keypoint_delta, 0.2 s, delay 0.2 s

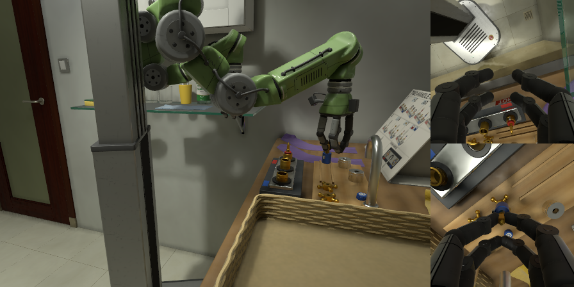R 327 206 718, 1 100 1, 82 -1 57, 2, tips 18 -9 147, 18 9 147, -18 4 146, -18 -6 146. L 66 155 1006, 0 100 0, 64 0 77, 24, tips 18 20 147, 18 -20 147, -18 -20 147, -18 20 147. Base. Camera 345, 0 26 97, 100 1 0

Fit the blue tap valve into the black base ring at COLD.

R397493482498500513496500484t500517491i500475487m500477486r500522487 L500500500503500504497500497t500500501i500500500m500500500r500500500 B500500500
